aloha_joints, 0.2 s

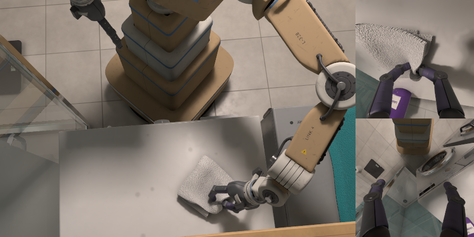R joints 122 -14 -92 90 -80 30 106, 283 26 1068, 0 0 -100, 0 100 0, 126, tips 0 -74 146, 0 74 147. L joints 92 79 -118 77 -38 22 11, 405 542 872, 40 -29 -87, -2 95 -32, 2, tips 0 6 145, 0 -13 146. Torso joints 524. Camera 495 472 1935, -18 -15 -97, -65 76 0
[1.603, 1.381, -2.067, 1.345, -0.657, 0.392, 0.194, 0.02, 0.000, 0.006, 0.145, 0.000, -0.013, 0.146, 2.122, -0.238, -1.602, 1.571, -1.401, 0.520, 1.846, 1.00, 0.000, -0.074, 0.146, 0.000, 0.074, 0.147, 0.524]

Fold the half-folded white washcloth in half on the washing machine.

[1.604, 1.381, -2.067, 1.349, -0.660, 0.387, 0.196, 0.00, 0.000, -0.022, 0.127, 0.000, 0.028, 0.119, 2.123, -0.239, -1.602, 1.570, -1.401, 0.521, 1.846, 1.00, 0.000, -0.074, 0.146, 0.000, 0.074, 0.147, 0.524]
